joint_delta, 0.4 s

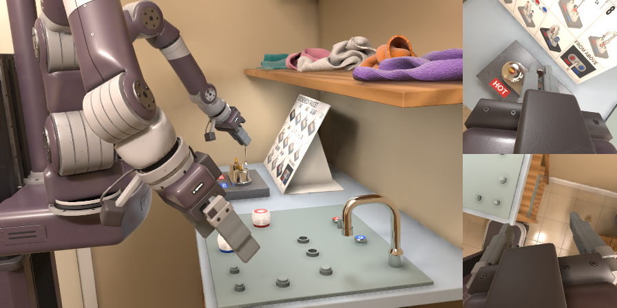R joints 68 -1 28 121 50 46 -133, 276 -393 187, 50 23 -83, 43 -90 1, 94. L joints 36 -13 65 94 -2 -9 2, 423 448 159, 56 40 -73, 58 -81 1, 12. Torso joints 715. Base. Camera 230 -970 423, 10 97 -21, 99 -12 -6

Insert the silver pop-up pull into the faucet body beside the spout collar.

R500501508497505496494500 L502525499504500473499488 T504 B500500500
